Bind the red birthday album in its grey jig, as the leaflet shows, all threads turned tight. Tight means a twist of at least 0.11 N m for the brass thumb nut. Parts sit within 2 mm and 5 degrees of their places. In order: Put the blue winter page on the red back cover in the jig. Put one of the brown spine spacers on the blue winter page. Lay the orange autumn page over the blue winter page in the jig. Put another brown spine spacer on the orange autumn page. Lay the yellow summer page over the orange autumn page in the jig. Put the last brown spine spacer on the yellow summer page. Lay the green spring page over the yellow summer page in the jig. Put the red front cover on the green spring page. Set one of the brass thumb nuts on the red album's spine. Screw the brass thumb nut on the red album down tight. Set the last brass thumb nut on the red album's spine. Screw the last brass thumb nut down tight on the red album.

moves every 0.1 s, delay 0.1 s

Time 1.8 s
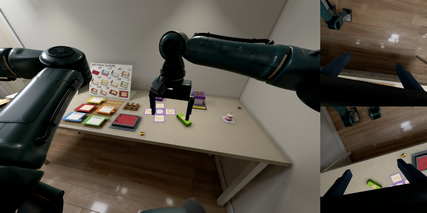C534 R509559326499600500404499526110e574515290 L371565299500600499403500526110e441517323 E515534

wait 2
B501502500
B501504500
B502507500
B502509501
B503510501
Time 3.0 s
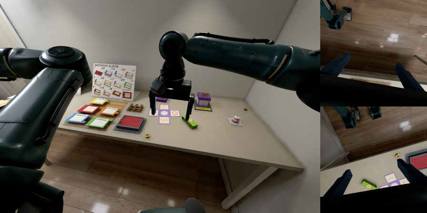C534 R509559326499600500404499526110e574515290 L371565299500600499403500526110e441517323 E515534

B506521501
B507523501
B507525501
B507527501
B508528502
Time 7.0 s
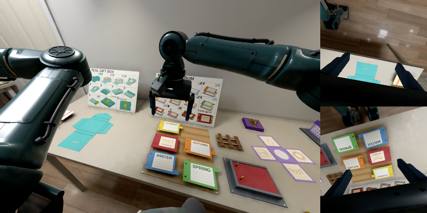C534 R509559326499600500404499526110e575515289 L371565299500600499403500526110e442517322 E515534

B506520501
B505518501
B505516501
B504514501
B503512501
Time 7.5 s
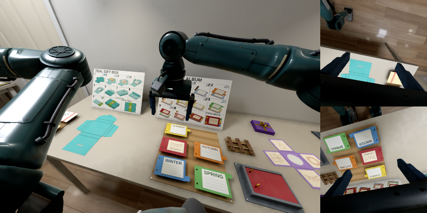C534 R509559326499600500404499526110e574515290 L371565299500600499403500526110e441517323 E515534

B503511501
B503509500
B502506500
B501504500
hold
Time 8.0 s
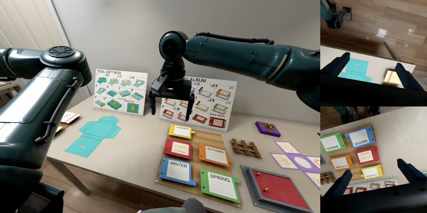C534 R509559326499600500404499526110e574515290 L371565299500600499403500526110e441517323 E515534

hold
hold
E499500
E484503
E456509
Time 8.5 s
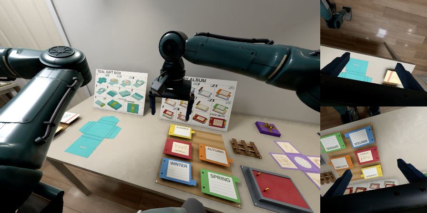C534 R507559326499600500403499525110e573515291 L370565297500600499403500525110e440517322 E514535

E422516
E393522
E376525
E375525
E391522
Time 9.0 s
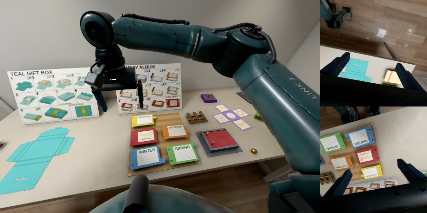C540 R456557317499600500404499471110e530513322 L353563222500600499404500471110e400515279 E483541

E422516
hold
hold
hold
hold
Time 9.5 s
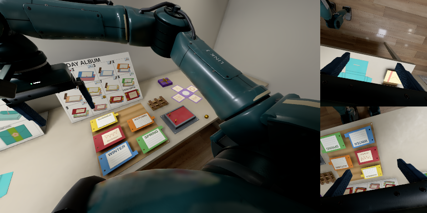C543 R434556303499600500415499447110e505512327 L361561183501600499416500446110e391514252 E467544

hold
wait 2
R509503504500496500500
R520507509500491500500
R531510515500487500500
R538513518500484500500
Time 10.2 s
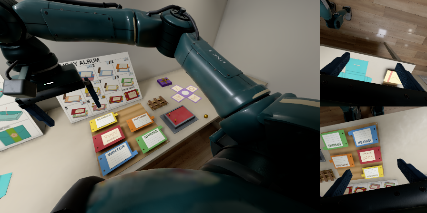C543 R442558307499600500422499437110e512514333 L361561183501600499416500446110e391514252 E467544

R542514520500482499500
R543514520499481499500e543510517
R543514520499481500500e545511514
R543514520500482500500
R543514520500482499500
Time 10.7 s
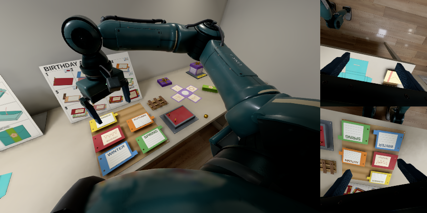C543 R466566318499600500449499414110e537521342 L361561183501600499416500446110e391514252 E467544

R543514520500481499500
R542514520500481500500
R542514521500482500500
R542515520500482499500
R543515520500481499500e546511490
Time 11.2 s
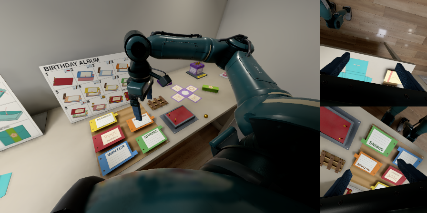C543 R492575330499600500486500401110e563530341 L361561183501600499416500446110e391514251 E467544

R543514520500481500500e547507485
R543514520500481500500
R542514520500481499500
R542514520500481499500
R540517519500481500500
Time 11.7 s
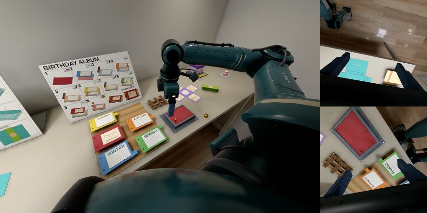C543 R513582340500600500518500402110e587535331 L361560183501600499416500446110e391513251 E467544

R536519518500482500500
R529525514500482500500
R521531510500482500500
R512529505500485499500e507502494
R505523502501489500500
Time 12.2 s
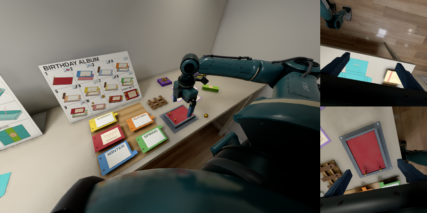C543 R527596347500600499549499413110e598539323 L361561183501600499416500446110e391514251 E467544

R501513501
R500504500500499500500
hold
hold
hold
hold
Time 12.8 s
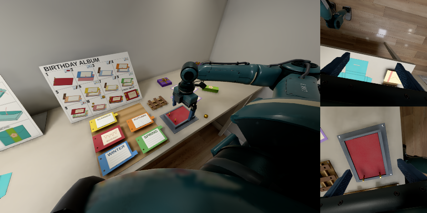C543 R528600347500600500553500415110e598539323 L361561183501600499416500446110e391514252 E467544

R492500494
R483500487
R472500479500499500500
R465501473
R460501469500499500500
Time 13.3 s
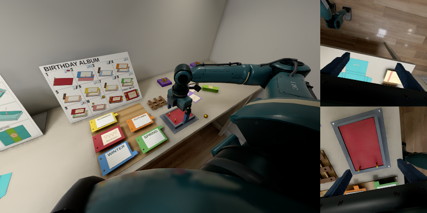C543 R516600338500600500553500416110e590540329 L361561183501600499416500446110e391514252 E467544

R458500468e459500525
R458500468500499500500
R459500468
R458500468
R458501468
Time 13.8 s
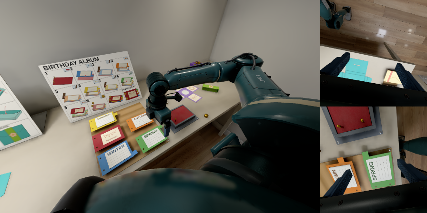C543 R491599319500600500555500416110e565540341 L361560183500600499416500446110e391513251 E467544

R458501468500499500500
R458500468
R458500468
R459501469500499501500
R460501470e448499491
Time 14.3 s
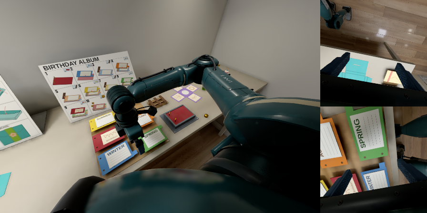C543 R470599303500600500556500417110e533543343 L361560183500600499416500446110e391513251 E467544

R463500472
R471500478
R481501485
R491500493
hold
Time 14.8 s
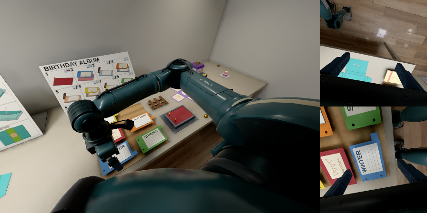C543 R456600293500600500556500417110e516544338 L361561183501600499416500446110e391514252 E467544

R500500500500499500500
hold
hold
R496508503500500500497
R493516505500500500496
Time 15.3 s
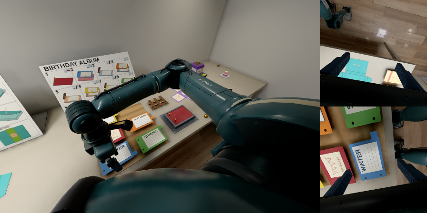C543 R455602294500600500556500417107e515544338 L361561183501600499416500446110e391514252 E467544

R493519504500500500497
R494519503
R497517502500500501497
R499513501
R500507500500500500497
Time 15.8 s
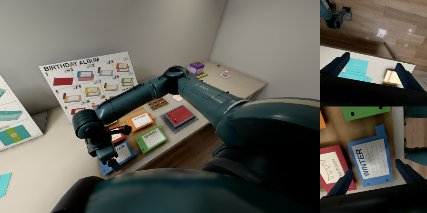C543 R453612295500600500556500417098e515550337 L361561183501600499416500446110e391514251 E467544

hold
R500500500500500500497
hold
R500500500500500500497
hold
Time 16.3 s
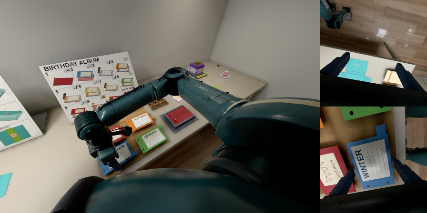C543 R453612295500600500556500417092e514550337 L361561183501600499416500446110e391514252 E467544

R500500500500500500497
hold
R500500500500500500497
hold
R500500500500500500497
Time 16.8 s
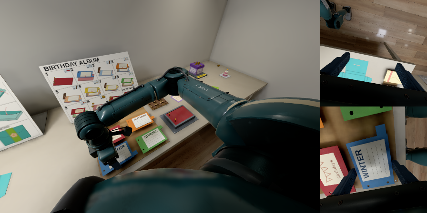C543 R453612295500600500556500417085e514550337 L361561183501600499416500446110e391514252 E467544

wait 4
R500490500
R502480502
R511474509
R523473518
R533483526
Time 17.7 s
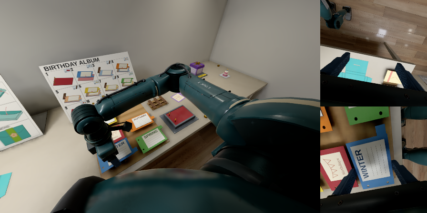C543 R456603298500600500557500418085e521545340 L361561183501600499416500446110e391514252 E467544

R539495530e550492513
R542500532
R542500533500501499500
R542500532
R542500532500501500500
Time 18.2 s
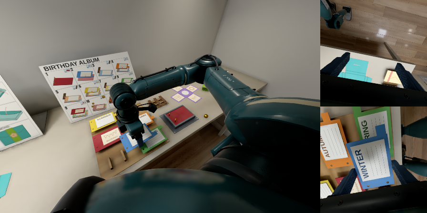C543 R478600315500600500556500417085e550542344 L361561183501600499416500446110e391514251 E467544

R542500532
R542500533
R542500533500501499500
R542500533e545494482
R542500532
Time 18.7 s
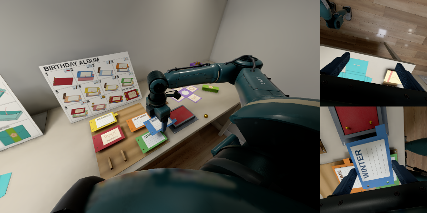C543 R504600334500600500555500416085e579541336 L361561183501600499416500446110e391514251 E467544

R541500532500501500500
R540501531
R536501529
R526504521
R516506512
